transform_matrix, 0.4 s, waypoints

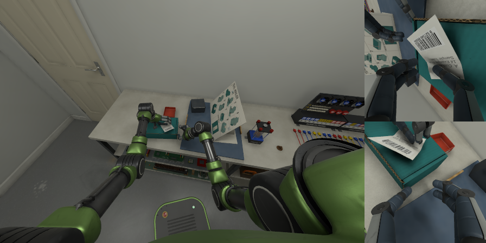R 596 -118 84, 70 21 -68, 57 -73 37, 43, tips 0 -37 148, 12 23 146, -12 23 146. L 680 -25 104, 2 -73 -68, 24 67 -71, 29, tips 0 24 146, 12 -23 147, -12 -23 147. Base. Head -12 52. Camera 106 -16 843, 60 -13 -79, -21 -98 0
right matrix: 0.422 0.575 0.701 0.596 0.651 -0.730 0.208 -0.118 0.632 0.369 -0.682 0.084; gripper: 0.043; thumb: 0.000 -0.037 0.148; index: 0.012 0.023 0.146; middle: -0.012 0.023 0.146
left matrix: -0.970 0.243 0.023 0.680 0.150 0.665 -0.732 -0.025 -0.193 -0.706 -0.681 0.104; gripper: 0.029; thumb: 0.000 0.024 0.146; index: 0.012 -0.023 0.147; middle: -0.012 -0.023 0.147
base: 0.000 0.000 0.000
head: -0.208 0.906

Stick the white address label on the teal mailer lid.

right matrix: 0.423 0.574 0.701 0.595 0.649 -0.732 0.208 -0.118 0.633 0.367 -0.682 0.084; gripper: 0.031; thumb: 0.000 -0.025 0.146
left matrix: -0.970 0.241 0.025 0.667 0.146 0.665 -0.733 0.015 -0.193 -0.707 -0.680 0.097; gripper: 0.050; thumb: 0.000 0.044 0.148
head: -0.206 0.907
